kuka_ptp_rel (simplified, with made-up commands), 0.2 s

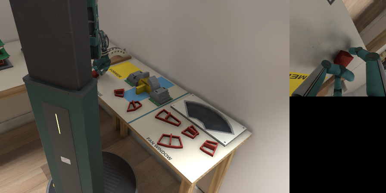R joints -23 -3 87 -13 -94 -55, 339 137 15, 8 40 -91, 19 89 41, 60, tips 0 30 107, 37 21 153, -37 21 153. Torso joints 783. Base. Camera -688 -501 759, 76 25 -60, 35 -93 6

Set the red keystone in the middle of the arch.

GRIP(46.6)
SET_index({index_x -8.1, index_y -4.1, index_z 2.7})
SET_middle({middle_x 8.1, middle_y -4.0, middle_z 3.1})
